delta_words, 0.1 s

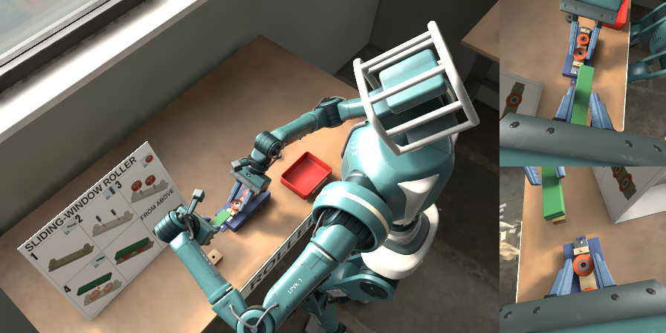R -51 1248 716, -43 76 -49, -75 0 66, 34. L -118 1181 609, 38 81 44, 75 1 -66, 27. Base. Camera 1311, -1 83 56, 100 1 0

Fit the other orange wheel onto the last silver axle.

R down 5 close 34 L right 0 close 26 B500500500
